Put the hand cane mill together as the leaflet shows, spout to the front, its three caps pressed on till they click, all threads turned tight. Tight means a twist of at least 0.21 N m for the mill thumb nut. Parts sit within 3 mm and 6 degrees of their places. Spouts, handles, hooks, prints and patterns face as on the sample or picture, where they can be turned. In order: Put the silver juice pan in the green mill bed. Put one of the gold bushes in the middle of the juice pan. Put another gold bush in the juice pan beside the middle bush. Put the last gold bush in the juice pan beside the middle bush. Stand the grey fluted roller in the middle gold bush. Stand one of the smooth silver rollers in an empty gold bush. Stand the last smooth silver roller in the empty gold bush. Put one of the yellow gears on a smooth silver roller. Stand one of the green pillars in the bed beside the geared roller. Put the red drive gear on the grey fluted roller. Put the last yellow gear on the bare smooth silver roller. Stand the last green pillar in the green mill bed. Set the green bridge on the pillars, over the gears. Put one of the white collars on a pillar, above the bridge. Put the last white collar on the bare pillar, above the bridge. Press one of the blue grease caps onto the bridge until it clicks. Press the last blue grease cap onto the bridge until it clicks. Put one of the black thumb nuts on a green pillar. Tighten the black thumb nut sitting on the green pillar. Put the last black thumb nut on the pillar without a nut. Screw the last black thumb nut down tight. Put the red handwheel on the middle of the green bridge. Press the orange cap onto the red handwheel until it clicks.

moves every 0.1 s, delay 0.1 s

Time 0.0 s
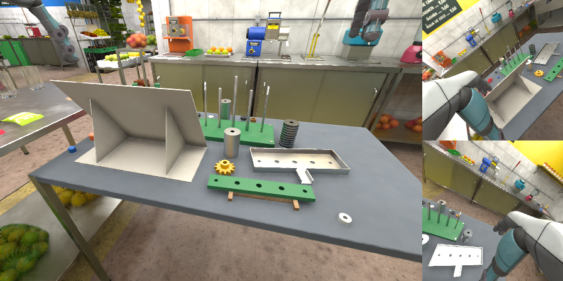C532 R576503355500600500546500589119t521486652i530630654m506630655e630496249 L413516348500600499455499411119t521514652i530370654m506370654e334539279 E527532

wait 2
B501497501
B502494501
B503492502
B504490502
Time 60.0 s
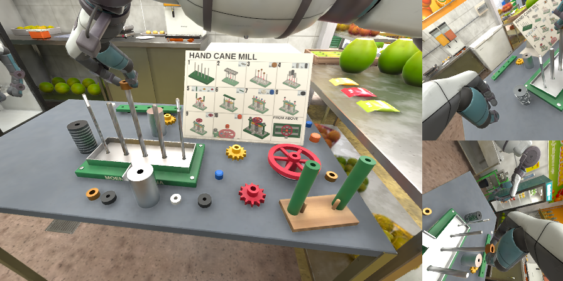C536 R451537357515581557404498529009t522538653i524579655m509556578e581502310 L368548366500600500461499408012t521459653i530426654m506426654e330535242 E507536

R500514499507500498500e500500500
R499515498510500497500e498498500
R499516498511500497500e497500501
R499519498510500497500
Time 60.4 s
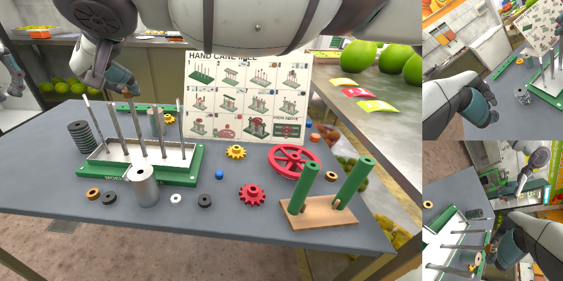C536 R451543357518572567404498528009t522538653i524579655m509556578e580502311 L368548366500600500461500408012t521459653i530426654m506426654e330535242 E507536

R500526499506500498500
R500532500
R500535501e498519506
R500534501e500517505
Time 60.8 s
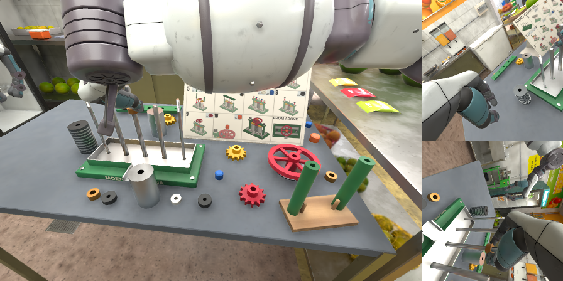C536 R451556357519568570404498528009t523538653i524579655m509556578e580509313 L368548366500600500461499408012t521459653i530426654m506426654e329535242 E507536

R500533500e499518505 Le500501501
R500534500e500520505
R500534501e498521505
R501534501e498523505
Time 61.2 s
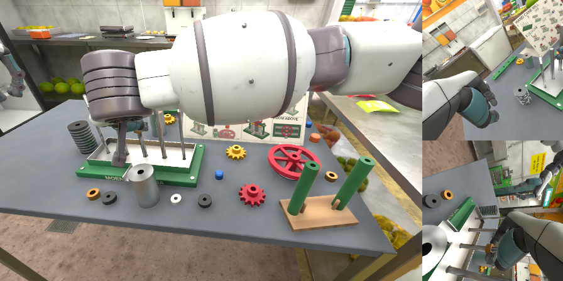C536 R451571357519568571404498528009t523538653i524579655m509556578e579517315 L368548366500600500461500408012t521459653i530426654m506426654e329535242 E507536

R500534500e499521504
R500532500e498519503
R500529500
R500526500
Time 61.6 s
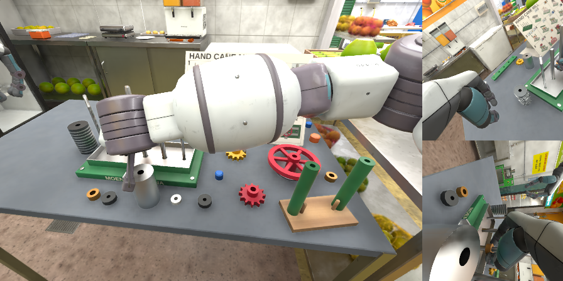C536 R451585357519568570404498528009t523538653i524579655m509556578e578527317 L368548366500600500461499408012t521459653i530426654m506426654e329535242 E507536

R500516501
R501509501
R501503500
hold
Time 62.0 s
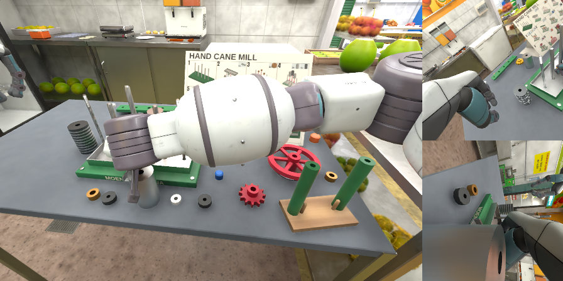C536 R451590357519568571404498528009t523538653i524579655m509556578e578531317 L368548366500600500461499408012t521459653i530426654m506426654e329535242 E507536

hold
hold
R500500501
hold
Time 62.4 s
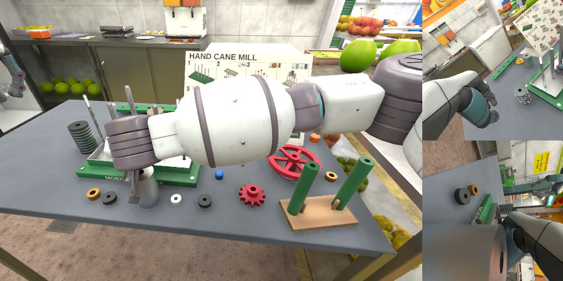C536 R451590357519568570404498528009t523538653i524579655m509556578e578531317 L368548366500600500461499408012t521459653i530426654m506426654e330535242 E507536

R500500501
hold
hold
R500500501t500508498i501490497
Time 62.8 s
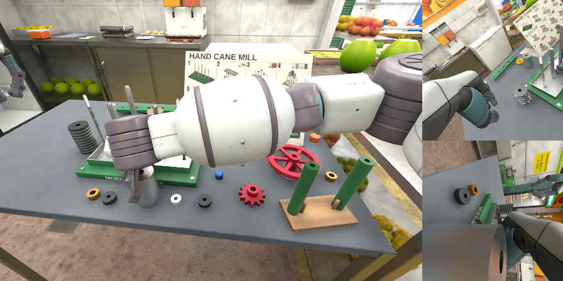C536 R451590357519568570404498528009t523538653i524579655m509556578e578531317 L368548366500600500461499408012t521459653i530426654m506426654e329535242 E507536

Rt500503499i500497499
R500499501t500499500i500501500
hold
Ri500501500
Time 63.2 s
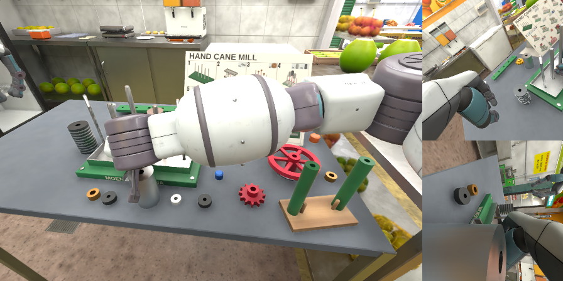C536 R451590357519568570404498528012t523536653i524581655m509556578e578530317 L368548366500600500461499408012t521459653i530426654m506426654e330535242 E507536

Rt500499500i500501500
Rt500497500i500503500
Rt500496500i500504500
Ri500503500m500500501
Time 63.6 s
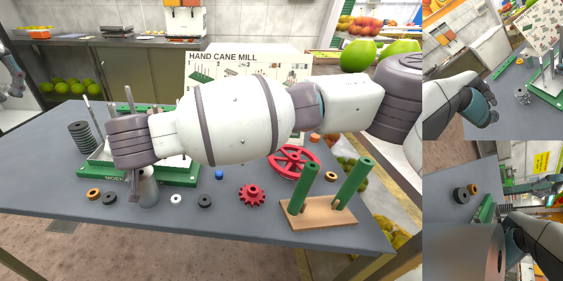C536 R451590357519568571404498528016t523534653i524584655m509556578e578530317 L368548366500600500461499408012t521459653i530426654m506426654e329535242 E507536

Rt499498500i499501500m500499507
Rt499498500i499500500m500498509
Rm500498509
Rm500500507
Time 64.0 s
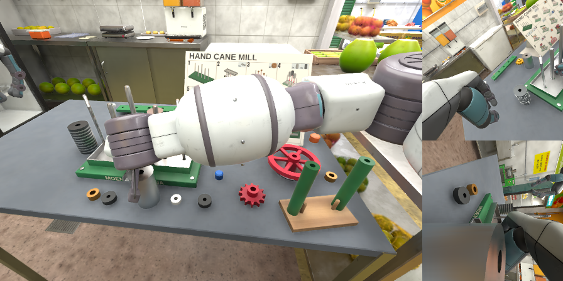C536 R451590357519568571404498528018t522531653i523585655m509554587e578530317 L368548366500600500461499408012t521459653i530426654m506426654e329535242 E507536

Rm500499504
Rm500500503
Rt499500500m500500502
hold
Rm500501501
R500500499
hold
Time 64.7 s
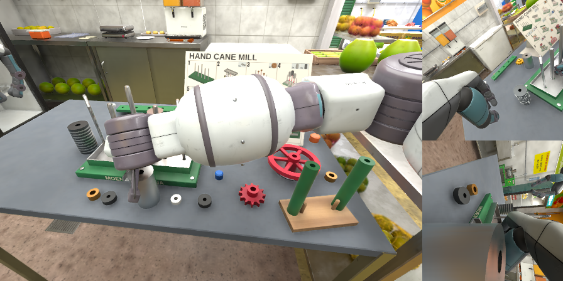C536 R451590357519568571404498528018t521531653i523585655m509554592e578530317 L368548366500600500461499408012t521459653i530426654m506426654e329535242 E507536

hold
hold
R499495495t500497500i499503500
R497489488e496490500
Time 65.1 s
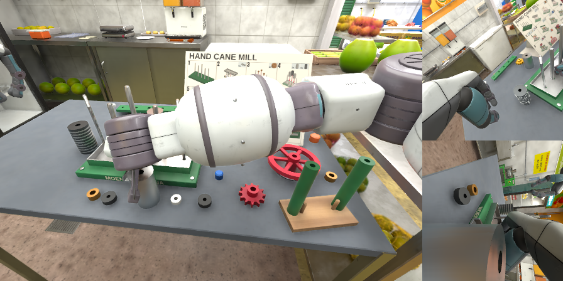C536 R451589356519568570404498528019t521531653i523585655m509554593e578530317 L368548366500600500461499408012t521459653i530426654m506426654e329535242 E507536

R493483479500497500500e496484499
R489480474499494500500
R488486476498489500500
R488496481497485500500
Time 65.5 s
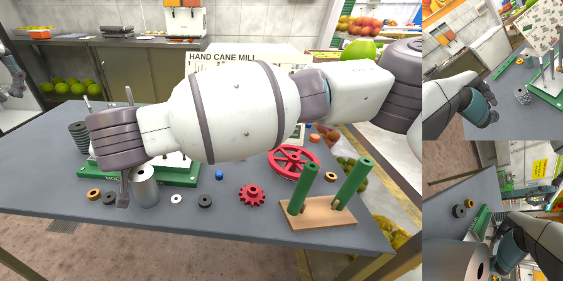C536 R446582347513569571402498519023t521528653i522588655m509555593e578525317 L368549366500600500461500408012t521459653i530426654m506426654e330535242 E508536

R489499486497483500500
R489500486497482500500e511495497
R488500485497482500500e508492497
R487500485497482500500e504490497
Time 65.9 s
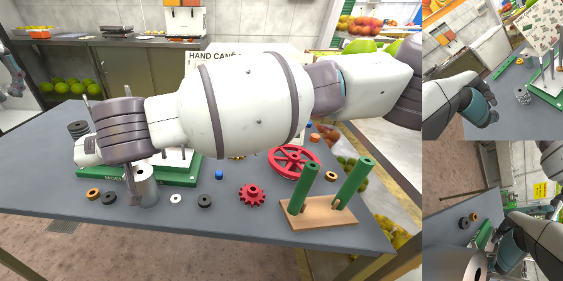C536 R440581339495572569400499493023t521528653i522588655m509555593e581522315 L368548366500600500461499408012t521459653i530426654m506426654e329535242 E508536

R487500486497483499500
R488502486497483499500
R489504487497482499500
R489505488497482499500
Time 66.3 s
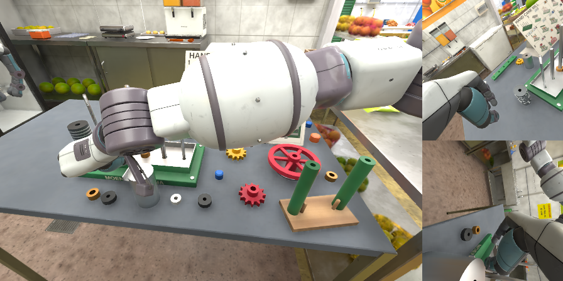C536 R434582333479574563405500468023t521528653i522588655m509555593e581516314 L368548366500600500461499408012t521459653i530426654m506426654e330535242 E507536

R489508488496482499500e489472496 Le499500500
R489509488497483499500
R489509490497484499500e487486499
R491509492497486499500e492509504
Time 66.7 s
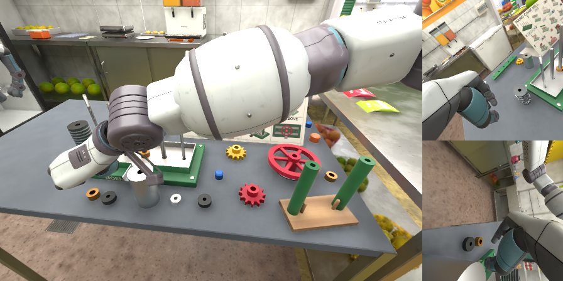C536 R429586328465577553416500445023t521528653i522588655m509555593e576507313 L368548366500600500461499408012t521459653i530426654m506426654e330535242 E507536

R493507494498489499500e498520507
R496504496499493499500
R498503497
R499500499500499500500
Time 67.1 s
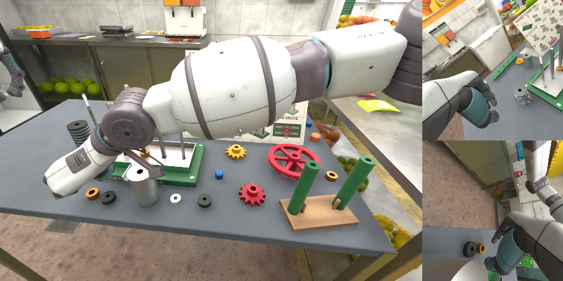C536 R427588325461579548423500436023t521528653i522588655m509555593e575513315 L368548365499600500461499408012t521459653i530426654m506426654e329535242 E508536

hold
hold
hold
hold
hold
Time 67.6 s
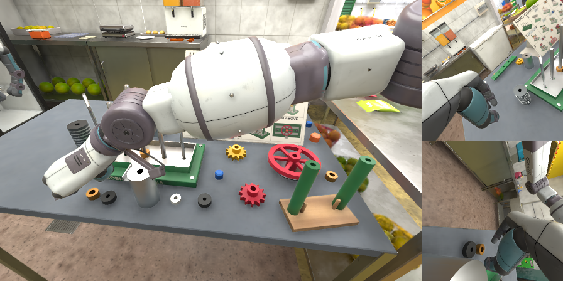C536 R427588325461579548423500436023t521528653i522588655m509555593e575513315 L368548366500600500461499408012t521459653i530426654m506426654e330535242 E507536

R500505500t500501500i500499500
R501510500
R501514500500499500500
R501515501e499509502
R501513501e499504501
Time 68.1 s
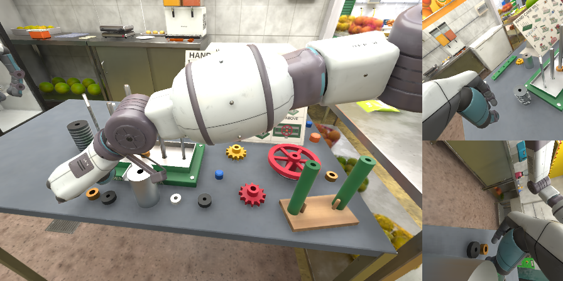C536 R427593325460579547424500435022t521529653i522587655m509555593e575517316 L368548366500600500461499408012t521459653i530426654m506426654e329535242 E507536

R500510500
R500506499
hold
hold
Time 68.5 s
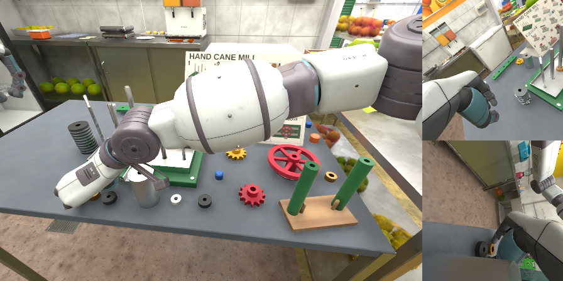C536 R427597325460579547424500435022t521529653i522587655m509555593e575518316 L368548366500600500461499408012t521459653i530426654m506426654e329535242 E507536

hold
Rt500501500i500498500
Rt500504500i501495500
Rt500508500i501492500
Rt500510500i501490500
Rt500510500i501489500
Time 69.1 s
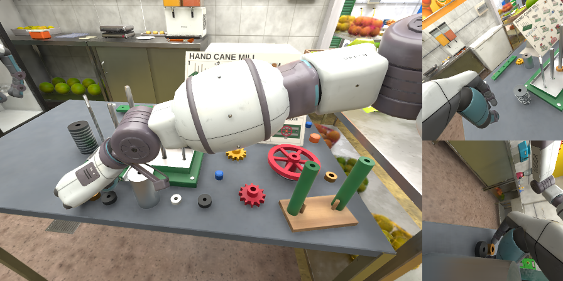C536 R427597325460579547424500435014t521534653i523582655m509555593e575518316 L368548366500600500461499408012t521459653i530426654m506426654e329535242 E507536

Rt500499500i500499500
Rt501503499i501494498m500500499
Rt501509497i502490496m500499496
Rt501514496i502487496
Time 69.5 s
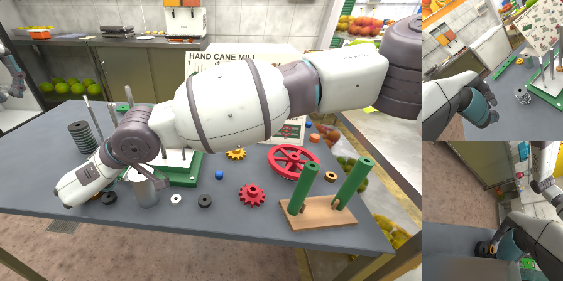C536 R427597325460579547424500435011t521535653i523579655m509555592e575518316 L368548366500600500461499408012t521459653i530426654m506426654e329535242 E508536

Rm500500496
Rt501514496i502486496m500500496
Rm500500496
Rt501513497m500500496
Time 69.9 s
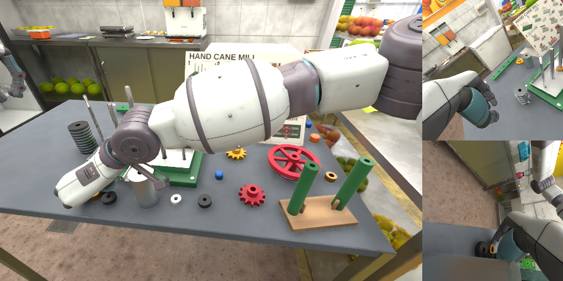C536 R427597325460579547424500435009t522537653i523578655m509554587e575518316 L368548366500600500461499408012t521459653i530426654m506426654e329535242 E507536

R500499500m500500496
R500491500
R501481502500501500500t501511497i502488497m500500496
R509470507500505500500t500507498i501492498e508475492 Le500501500
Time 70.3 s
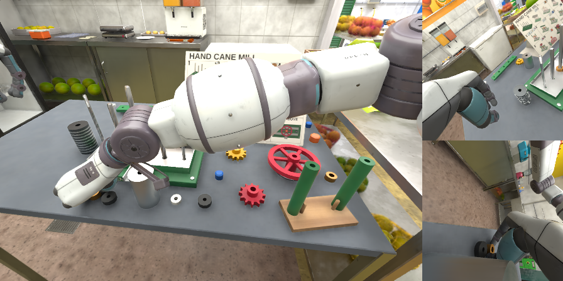C536 R427594325460579547424500436009t522537653i523578655m509554582e576517316 L368548366500600500461499408012t521459653i530426654m506426654e330535242 E507536

R517463512500510500500t500505499i501493499m500501497e513462487
R522458516500513500500t500506499i501492498e518458483
R525458519499515500500t500505499i501493498e518457480
R525457521500516500500t500507499i501492498e520471483
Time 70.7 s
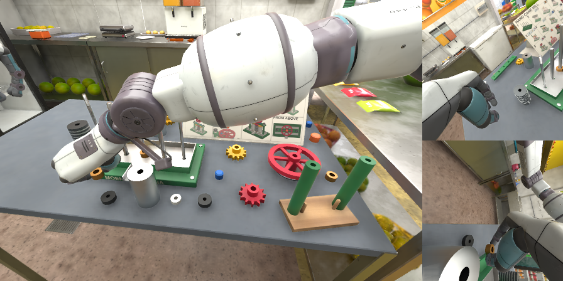C536 R435577331468579553414500448011t521536653i523579655m509555579e583499309 L368548366500600500461500408012t521459653i530426654m506426654e329535242 E507536

R525458521500515499500t500509498i501492498e522486487
R526458521500515499500t501510498i502490498e524496490
R526458522500516500500t501506498i501493498m500501500e523497490
R527460522500516500500t501507498i501492498e521499491
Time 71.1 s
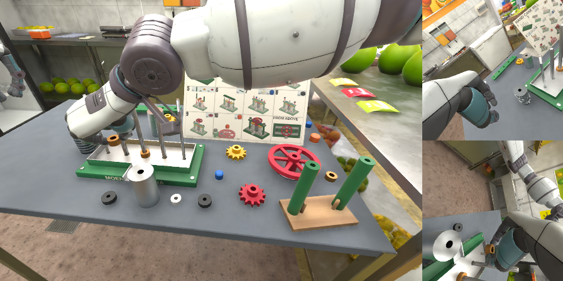C536 R447559341481579558405500469010t521536653i524579655m509555579e593495304 L368548366500600500461499408012t521459653i530426654m506426654e329535242 E507536

R529463524501516500500t501509498i501490497e519501492
R531471526501515500500t501511498i502489497
R530480525500513499500t501512497i502488496e515500493
R522493518500510499500t501513497i502486496e511512500
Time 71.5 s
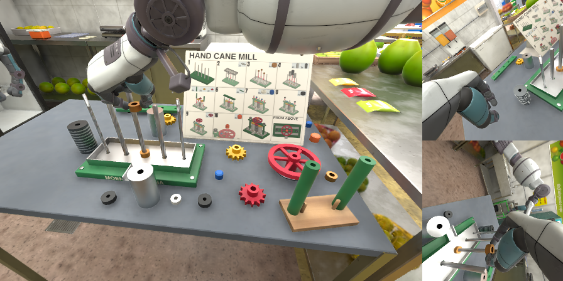C536 R461544352495579561400500492011t522536653i524578655m509556579e601495300 L368548366500600500461500408012t521459653i530426654m506426654e329535242 E508536

R512503511500506500500t501514496e506514503
R505506505
Rt500509498i501490498
Rt500505499i501493498
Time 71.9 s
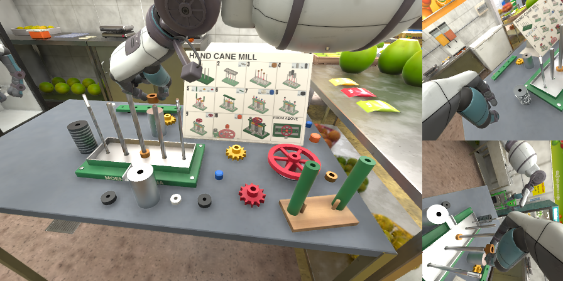C536 R466545356499579561400500499010t522537653i523579655m509556579e603499301 L368548366500600500461499408012t521459653i530426654m506426654e329535242 E507536

hold
R500501500
hold
hold
